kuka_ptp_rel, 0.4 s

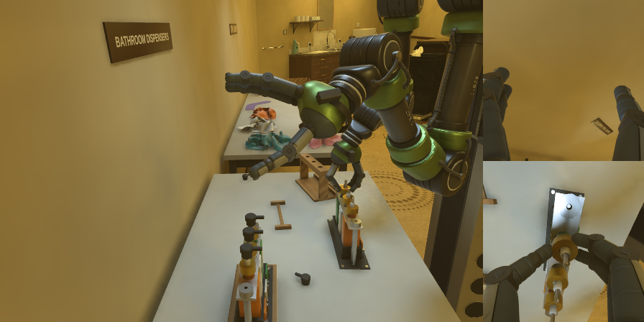R joints -60 -23 126 -28 -75 -134, 265 -5 165, -2 -1 -100, -97 -24 2, 22, tips 0 -20 143, 12 18 145, -12 20 146. L joints 35 3 141 -11 -87 -46, 512 495 521, 96 28 -8, -25 64 -73, 126, tips 0 75 145, 12 -74 147, -12 -74 147. Torso joints 788. Base. Camera 466 965 653, 11 -92 -37, -99 -10 -7

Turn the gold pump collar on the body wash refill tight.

R: PTP_REL {A1 -1.49, A2 6.71, A3 -5.28, A4 -7.07, A5 -23.60, A6 27.19}
R: GRIP(9.0)
R: SET_thumb({thumb_x 0.0, thumb_y -21.6, thumb_z 10.4})
R: SET_index({index_x 0.0, index_y 18.5, index_z 7.8})
R: SET_middle({middle_x 0.0, middle_y 20.0, middle_z 8.6})
L: PTP_REL {A1 -0.11, A2 0.00, A3 0.01, A4 -0.11, A5 -0.02, A6 0.04}
